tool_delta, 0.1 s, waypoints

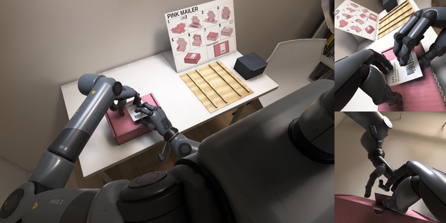R -112 612 428, -79 33 52, -9 -90 43, 23, tips 16 25 123, 25 64 125, 6 64 125, -13 41 64. L -162 627 471, -4 100 -4, -67 -6 -74, 60, tips 17 -8 124, 27 -85 125, 6 -84 124, -13 -40 67. Base. Camera 1501, 0 81 59, 100 0 0

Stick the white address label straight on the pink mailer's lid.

R519495473500500499496t503504501i500500500m500500500r500500501 L500500504499501500504t500500500i500500501m500495501r500500500 B500500500
